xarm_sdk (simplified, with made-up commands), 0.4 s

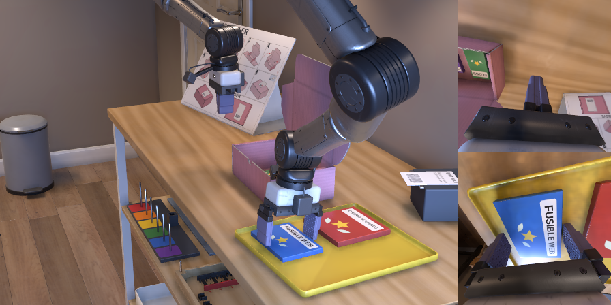R 150 -219 26, -12 -1 -99, 99 9 -12, 94. L 211 275 142, 0 0 -100, 1 100 0, 0. Base. Camera -397 -1339 645, 34 88 -34, 93 -36 -1
right.set_servo_cartesian([150.3, -219.1, 25.8, -173.1, 0.1, 95.0])
right.set_gripper_position(850)
left.set_servo_cartesian([210.6, 275.5, 141.7, -179.9, 0.1, 179.6])
left.set_gripper_position(0)
base.move(0.0, 0.0, 0.0)

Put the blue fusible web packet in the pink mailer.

right.set_servo_cartesian([145.0, -220.0, 17.6, -179.9, 0.0, 94.5])
left.set_servo_cartesian([210.6, 275.3, 141.6, -179.9, 0.1, 179.6])
base.move(0.0, 0.1, 0.0)
